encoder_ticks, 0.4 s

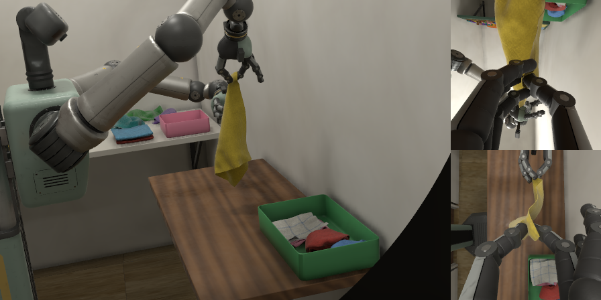R joints 127 21 -95 78 -70 46 165, 563 29 405, 2 54 -84, 100 -1 2, 0, tips 0 -6 146, 23 78 145, 0 8 148, -23 78 145. L joints 101 54 -120 78 18 76 1, 595 183 258, -16 -97 -18, 99 -16 0, 0, tips 0 5 146, 23 4 145, 0 -12 148, -23 2 145. Torso joints 648. Base. Camera 53 -1603 686, 27 92 -27, 95 -30 -9
3498,2286,966,2931,1254,2570,3922,0,0,-6,146,23,78,145,0,8,148,-23,78,145,3198,2665,682,2934,2247,2908,2060,0,0,5,146,23,4,145,0,-12,148,-23,2,145,648,0,0,2048

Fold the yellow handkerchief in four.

3470,2301,965,2943,1273,2550,3900,0,0,4,140,23,78,145,0,-8,140,-23,78,145,3369,2648,512,2962,2181,2881,2015,1,0,-6,141,23,4,145,0,-2,145,-23,2,145,648,0,0,2048
